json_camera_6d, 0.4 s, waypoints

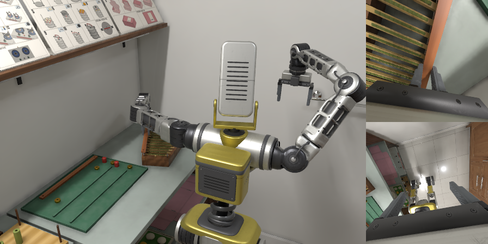R 467 -92 1435, 1 91 42, 90 18 -41, 110. L -211 61 1932, 1 91 42, -100 2 -2, 21. Base. Camera 960, -1 -91 -42
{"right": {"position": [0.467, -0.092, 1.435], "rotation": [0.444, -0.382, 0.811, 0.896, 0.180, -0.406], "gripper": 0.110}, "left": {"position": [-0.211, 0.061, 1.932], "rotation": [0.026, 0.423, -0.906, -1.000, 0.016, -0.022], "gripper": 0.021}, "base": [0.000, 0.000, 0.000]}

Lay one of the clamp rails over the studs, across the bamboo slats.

{"right": {"position": [0.468, -0.092, 1.434], "rotation": [0.444, -0.382, 0.811, 0.896, 0.180, -0.406], "gripper": 0.110}, "left": {"position": [-0.211, 0.063, 1.932], "rotation": [0.026, 0.424, -0.906, -1.000, 0.016, -0.021], "gripper": 0.000}, "base": [0.000, 0.000, 0.000]}
